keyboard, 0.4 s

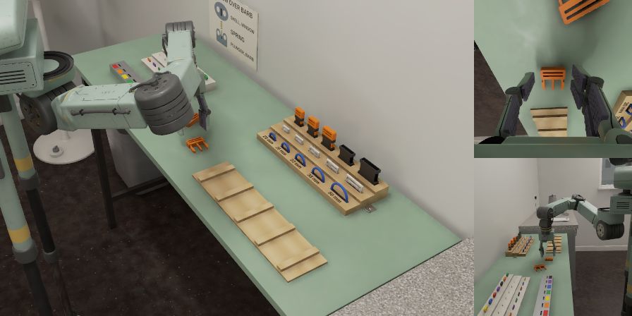R -118 848 1273, 8 98 -16, 89 0 46, 58. Base. Camera 901, 0 60 80, 100 0 0

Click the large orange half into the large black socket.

> f4
